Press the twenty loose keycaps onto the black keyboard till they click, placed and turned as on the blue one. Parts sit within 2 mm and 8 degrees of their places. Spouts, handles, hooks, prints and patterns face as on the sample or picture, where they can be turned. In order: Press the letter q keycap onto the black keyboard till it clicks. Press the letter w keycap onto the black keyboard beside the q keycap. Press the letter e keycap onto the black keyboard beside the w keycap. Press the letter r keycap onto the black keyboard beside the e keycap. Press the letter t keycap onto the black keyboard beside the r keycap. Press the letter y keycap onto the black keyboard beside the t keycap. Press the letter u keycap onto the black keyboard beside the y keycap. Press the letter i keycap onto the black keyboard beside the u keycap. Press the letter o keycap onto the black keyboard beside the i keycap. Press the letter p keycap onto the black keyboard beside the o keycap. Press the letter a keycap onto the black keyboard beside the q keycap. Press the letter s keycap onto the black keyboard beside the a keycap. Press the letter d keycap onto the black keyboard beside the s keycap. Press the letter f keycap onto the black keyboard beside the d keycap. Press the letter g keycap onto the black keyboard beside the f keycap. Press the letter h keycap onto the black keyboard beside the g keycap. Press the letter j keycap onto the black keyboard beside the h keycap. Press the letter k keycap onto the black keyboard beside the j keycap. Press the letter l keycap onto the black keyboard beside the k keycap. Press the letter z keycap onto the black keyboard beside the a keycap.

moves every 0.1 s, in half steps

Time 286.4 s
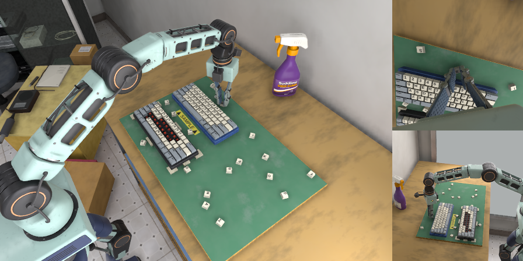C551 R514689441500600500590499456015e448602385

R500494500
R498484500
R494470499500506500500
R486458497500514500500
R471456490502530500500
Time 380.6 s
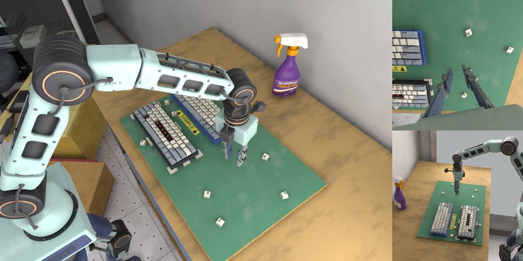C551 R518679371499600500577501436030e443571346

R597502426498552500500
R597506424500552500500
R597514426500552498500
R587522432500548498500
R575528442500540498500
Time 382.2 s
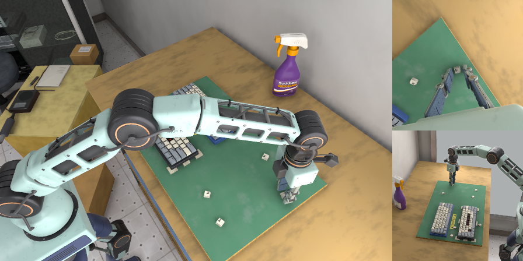C551 R553689345500600500523500403030e467598341

hold
hold
hold
R500498500
R498488502
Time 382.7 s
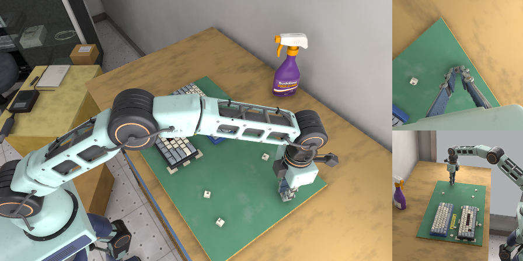C551 R553689345500600500523500403015e467598341

R491476504
R474464519500496500500
R452456535500494500500
R428458555500492500500
R408468569500490502500
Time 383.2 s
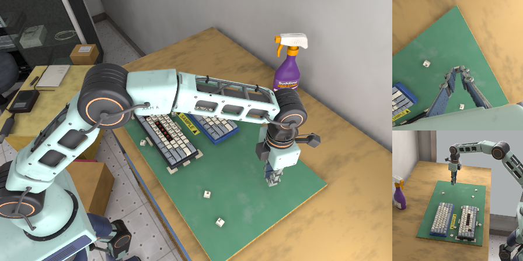C551 R540679354501600500528500404015e458585344

R397484575500490502500
R395496576500490502500
R394500578500490502500
R396500579500490502500
R394500578500490502500
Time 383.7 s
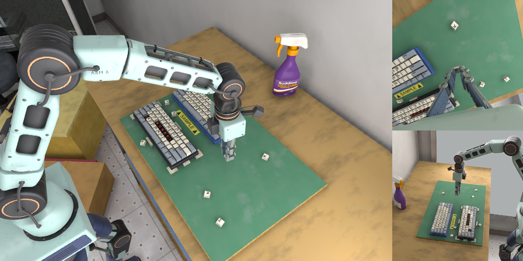C551 R513677373501600500537500407015e437568350

R397500577500490502500
R397500577500488502500
R394500578500488502500
R394498578502490502500
R394498578502490502500
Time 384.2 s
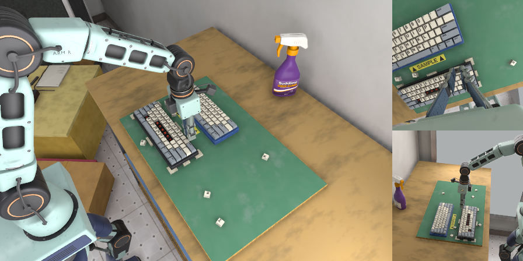C551 R481677396501600500547500412015e421561353

R394500578500490502500
R397502577500488502500
R406504569500490500500
R419506559502492500500
R444508544502494502500
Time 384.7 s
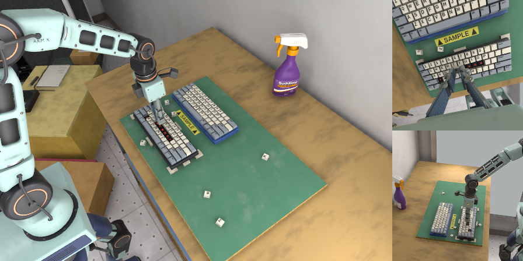C551 R457678414501600500554499416015e412558356

R469510524
R488510510
R495508503
R500506500
hold
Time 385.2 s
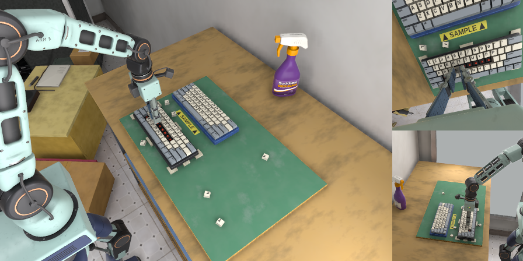C551 R453680417500600500555500417015e412559358

hold
hold
hold
R500504500
R500506500
R500508500
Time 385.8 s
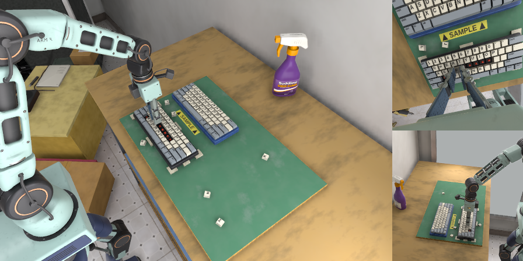C551 R453681417500600500555500417015e412559359

R500510500
R500508500
R500506500
hold
hold
R500502500500498500506
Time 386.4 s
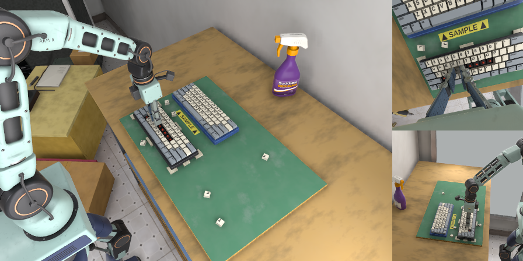C551 R453683417500600500555500417015e412560359

hold
R500500500500500500500
hold
hold
hold
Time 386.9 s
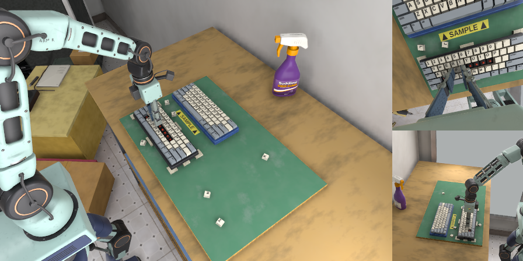C551 R453683417500600500556500417021e412560359

R502500500
R502496500
R500494500
R500494500
hold
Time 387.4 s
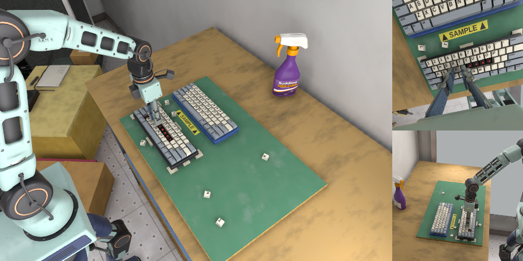C551 R453682417500600500556500417022e412559359

hold
hold
R502500502503500495479
R505498505506500491500
R507498506509500487500
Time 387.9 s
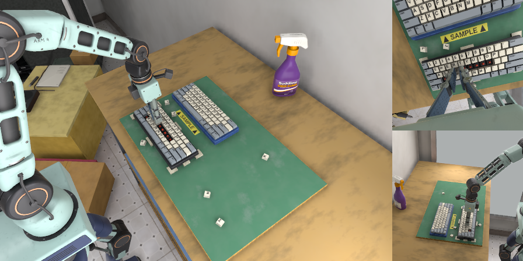C551 R454681418505600503556500417005e411559358

R509500504509500487500
R507502504506500489500
R504506503504500493500
R500516500503500496500
R498526498
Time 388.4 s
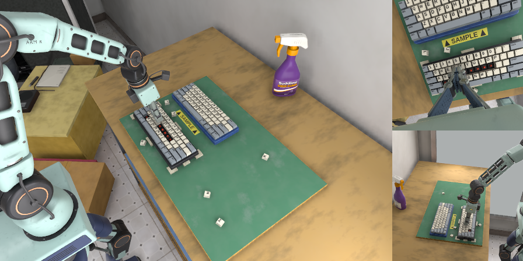C551 R455683418512599508556500417000e409558357

R498530498
R499536496
R499540496
R499536496
R500520498
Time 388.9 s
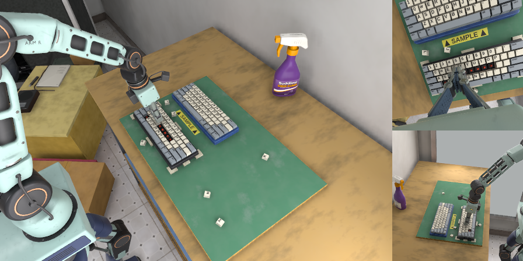C551 R455683418512599509556501417000e409558357

R502504500
R502500500
hold
hold
R500494500497502504520
R497486495494506509500
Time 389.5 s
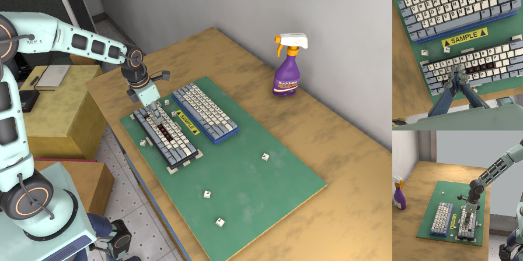C551 R455682418511599507555500417000e409558357

R485482483493520515500
R474484466490538518500
R461488451491558523500
R451496441493570523500
R451506439496572520500
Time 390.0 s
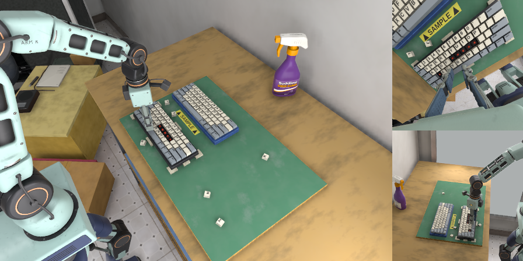C551 R447679408494600499516500401026e407556353

R456514448499564514500
R470522465500544508500
R482526480501526504500
R493528493500512502500
R498526498
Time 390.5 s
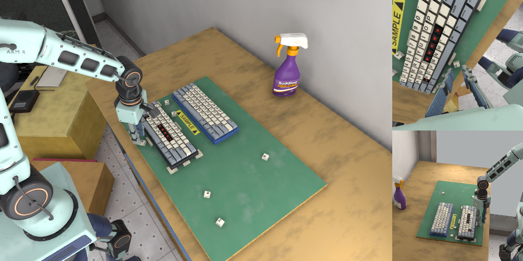C551 R439685399487599503479500402026e405555349

R500520500
R500514500
R500508500500500500500
R500506500
R500502500
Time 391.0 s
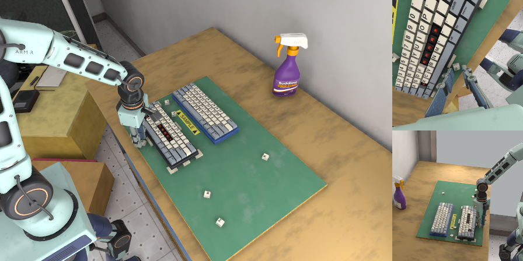C551 R439688399487599503479500402026e407556352

hold
hold
R500500500500500500489
hold
hold
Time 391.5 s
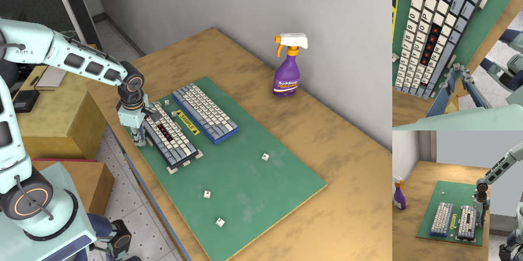C551 R439688399487599503479500402015e407556352

hold
R500494500
R500484500
R503470505500506500500
R510458510500516500500
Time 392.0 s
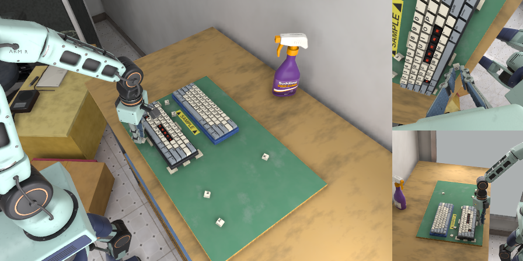C551 R440684400487599503475500403015e406555350

R524456523500534500500
R541464541500556502500
R551480551500570502500
R556496554500576500500
R546506544500564500500
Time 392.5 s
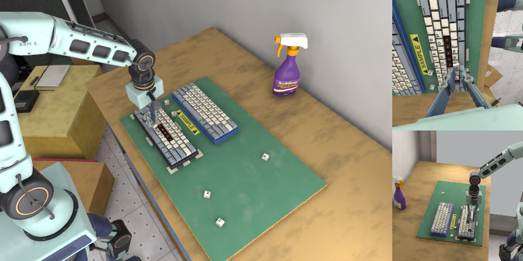C551 R452677412490599509426499432015e408556353

R531512529502542500500
R515512515502522498500
R505508505500510498500
R500506500
hold
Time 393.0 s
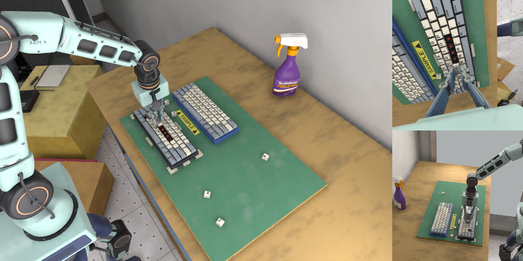C551 R455680415492599511417500445015e410558357

hold
R500500500
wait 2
R500502500
R500506500
R500510500
R500510500
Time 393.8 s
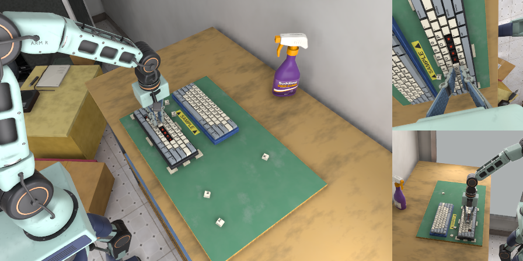C551 R455681415492599511417500444015e410558357

R498508500
R498506500
hold
hold
hold
R500500500500500500506
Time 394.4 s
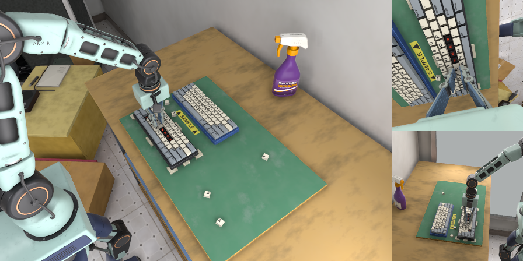C551 R455682415492599511417500444015e411559358

hold
hold
hold
hold
R502500500
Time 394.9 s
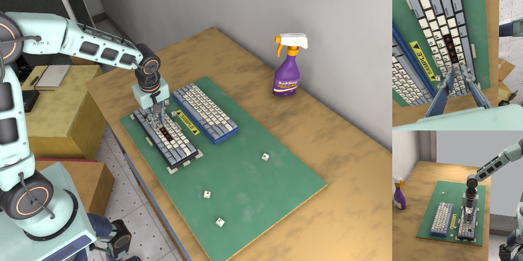C551 R455682415492599511417500444021e411559358

R502498500
R500496500
R500494500
hold
R500498500
hold
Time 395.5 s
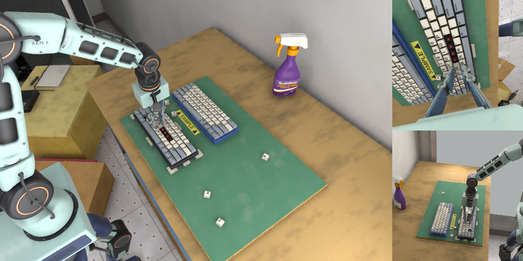C551 R455681415492599511417500445021e410558358

hold
R501502496491500494479
R504502493480500488500
R506500489475500485500
R509500487475500483500
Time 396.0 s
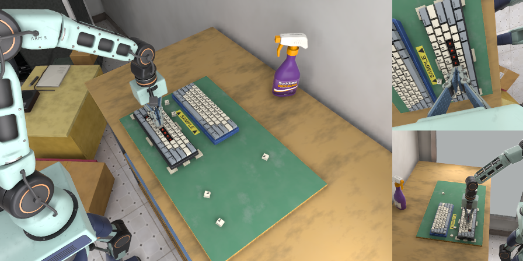C551 R456681413501600497417499445000e408559361

R509502487480500486500
R506506491487500491500
R501516494493500494500
R499526496
R496530497
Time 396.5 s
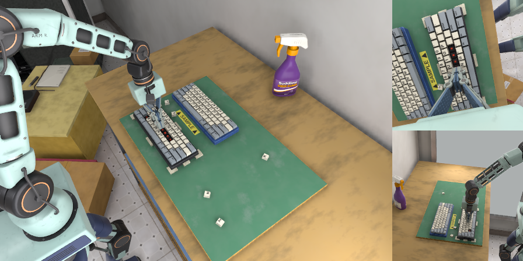C551 R457683411509599489417501444000e407560365

R497536495
R497538495
R497536495
R498520498
R500502500
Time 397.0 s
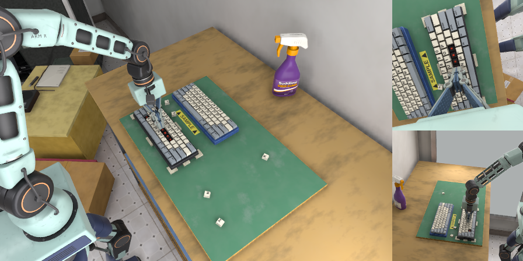C551 R457683411508599489417501445000e407560365

R500500500
R500500500
hold
hold
R500494498504498503524
R504486493507496506500
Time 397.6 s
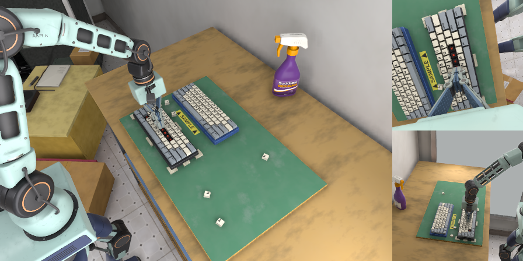C551 R457683411507599489417500444000e407560364

R515482475511492508500
R530482453513486509500
R545490428511476508500
R555496409509468508500
R561500400503466505500
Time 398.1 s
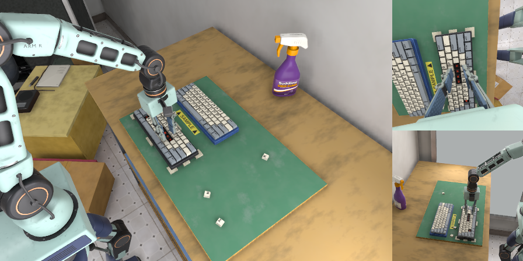C551 R467679396500600500428500430030e410557353

R564502395500466500500
R562502394498464498500
R562500394498464498500
R565506393498464500500
R564516397498466500500
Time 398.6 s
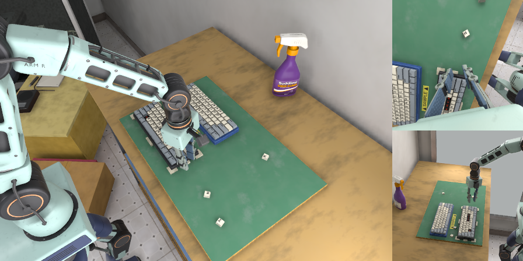C551 R484680367500600500455500411030e417557346

R558524406498468500500
R549526418498472498500
R534528444500480498500
R521526468500488500500
R509520487
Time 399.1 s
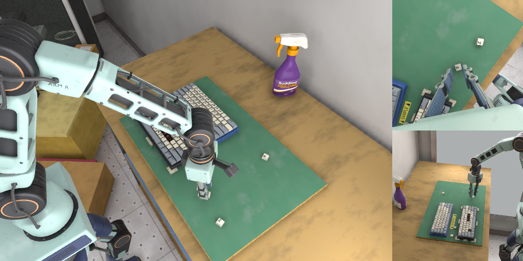C551 R496687348499600501476500403030e428561343

R503514496
R500508500498500498500
R500504500
R498502502
hold
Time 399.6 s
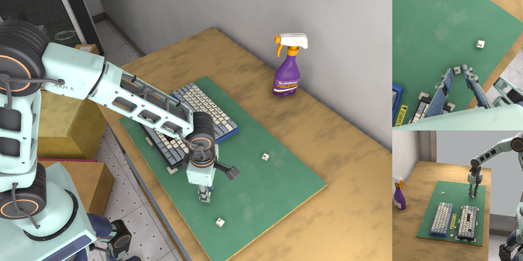C551 R496689348500600500476500403030e429562343

R500500500
hold
hold
hold
R500500500500500500485
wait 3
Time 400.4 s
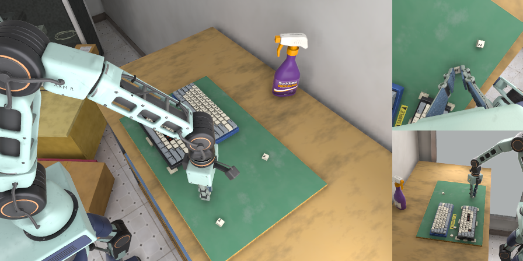C551 R496689347500600500476500403015e429562343

hold
hold
R500494502
R497482504500498500500
R491468516500494500500
R479458534500486500500
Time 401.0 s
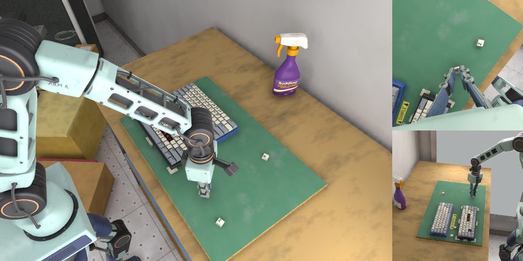C551 R495685349500600500478500402015e426560343

R464458558500478500500
R451464580500470500500
R444476595500464502500
R439492600500462502500
R438500602500460500500
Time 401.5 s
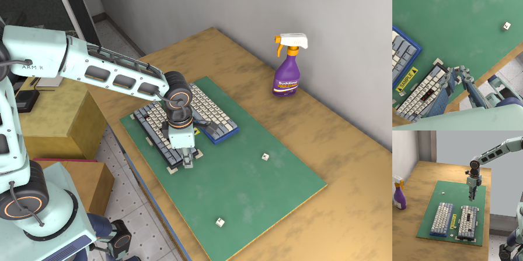C551 R483677368500600500504500400015e415556344

R439500600500460500500
R438500602502462502500
R440500602502462502500
R442502596502462500500
R448504585502466500500
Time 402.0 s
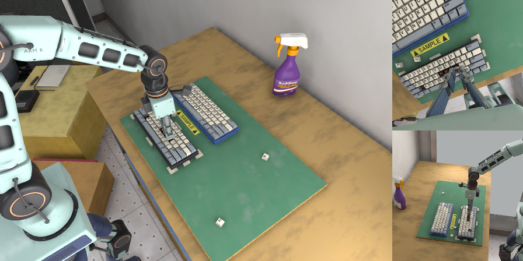C551 R465677398500600499543499410015e411557350

R460508567502474500500
R475512544500484500500
R487512522500492500500
R496508507
R500506500
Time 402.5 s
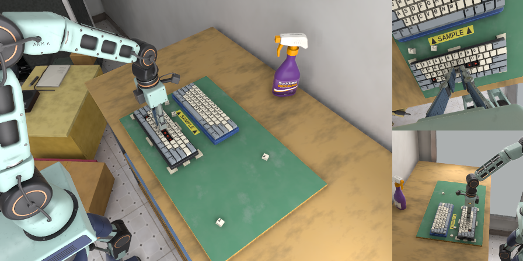C551 R458680409501600499556499417015e412558355

hold
hold
hold
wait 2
R500504500
R500506500
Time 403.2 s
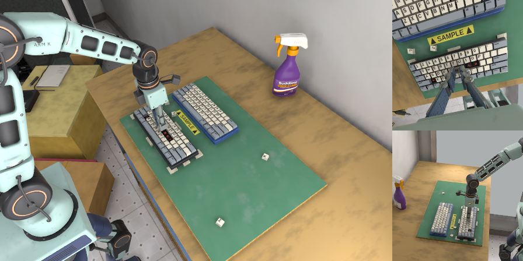C551 R458681409500600499556499417015e413558355

R500510500
R500510500
R500508500
R500506502
hold
R500502500
